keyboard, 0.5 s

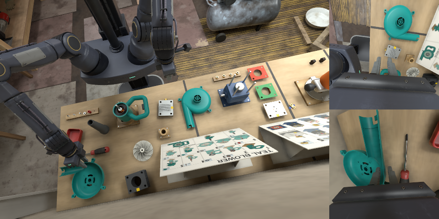R -494 834 31, 7 92 -38, -17 38 91, 22. L -50 647 403, -1 100 0, 22 0 -97, 18. Base. Camera 888, -10 93 34, 99 10 0

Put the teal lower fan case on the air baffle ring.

R> f1 x19
